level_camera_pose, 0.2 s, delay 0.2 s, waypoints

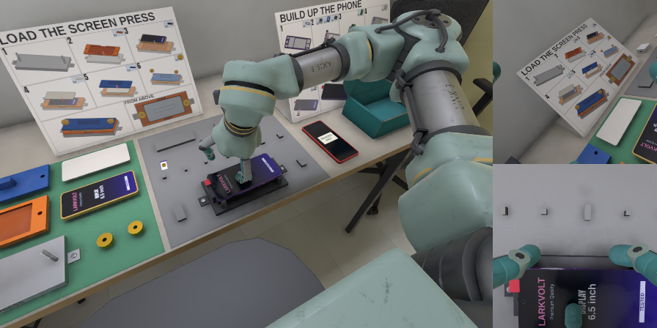R -34 414 376, -16 94 30, 98 17 -1, 74, tips 0 -45 147, 39 22 146, -41 22 146. L -463 239 223, 25 6 97, 97 1 -25, 142, tips 0 82 147, 71 -41 147, -71 -41 147. Base. Head -27 49. Camera 1286, 0 76 65, 100 0 0
R492604344484594530598517499074t500500500i500500500m500500500 L384560306525506597597501475142t500500500i500500500m500500500 B500500500 E500500

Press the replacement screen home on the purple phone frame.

R492608344484594530599517499074m502501501 E502498
